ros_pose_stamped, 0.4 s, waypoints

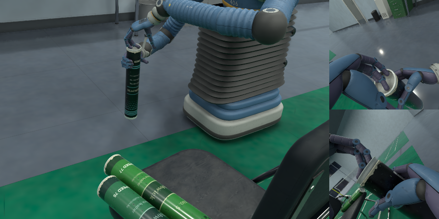R 687 -7 501, 17 98 6, 98 -17 -4, 57, tips 10 9 146, 22 84 141, 6 77 141, -9 82 137. L 676 -27 572, -9 -23 -97, -86 50 -4, 74, tips 13 27 139, 23 -79 142, 6 -46 139, -10 -80 137. Camera 1385 1251 1080, -49 -71 -50, -84 53 7
right_pose: {position: {x: 0.6867, y: -0.0065, z: 0.5006}, orientation: {x: -0.533, y: -0.429, z: -0.550, w: 0.479}}
right_gripper: {position: 0.0567}
right_thumb: {thumb_x: 0.0095, thumb_y: 0.0089, thumb_z: 0.1455}
right_index: {index_x: 0.0215, index_y: 0.0837, index_z: 0.1408}
right_middle: {middle_x: 0.0063, middle_y: 0.0774, middle_z: 0.1413}
right_ring: {ring_x: -0.0094, ring_y: 0.0816, ring_z: 0.1371}
left_pose: {position: {x: 0.6757, y: -0.0265, z: 0.5717}, orientation: {x: 0.492, y: -0.862, z: 0.077, w: 0.097}}
left_gripper: {position: 0.0743}
left_thumb: {thumb_x: 0.0129, thumb_y: 0.0269, thumb_z: 0.1386}
left_index: {index_x: 0.0230, index_y: -0.0788, index_z: 0.1422}
left_middle: {middle_x: 0.0063, middle_y: -0.0460, middle_z: 0.1395}
left_ring: {ring_x: -0.0104, ring_y: -0.0797, ring_z: 0.1371}

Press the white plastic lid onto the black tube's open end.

right_pose: {position: {x: 0.6867, y: -0.0066, z: 0.5007}, orientation: {x: -0.533, y: -0.430, z: -0.550, w: 0.479}}
right_gripper: {position: 0.0418}
right_thumb: {thumb_x: 0.0120, thumb_y: 0.0326, thumb_z: 0.1460}
right_index: {index_x: 0.0205, index_y: 0.0632, index_z: 0.1382}
right_middle: {middle_x: 0.0066, middle_y: 0.0742, middle_z: 0.1402}
right_ring: {ring_x: -0.0096, ring_y: 0.0768, ring_z: 0.1370}
left_pose: {position: {x: 0.6762, y: -0.0269, z: 0.5687}, orientation: {x: 0.492, y: -0.862, z: 0.077, w: 0.098}}
left_gripper: {position: 0.0746}
left_thumb: {thumb_x: 0.0128, thumb_y: 0.0271, thumb_z: 0.1385}
left_index: {index_x: 0.0230, index_y: -0.0786, index_z: 0.1422}
left_middle: {middle_x: 0.0063, middle_y: -0.0459, middle_z: 0.1395}
left_ring: {ring_x: -0.0104, ring_y: -0.0795, ring_z: 0.1371}
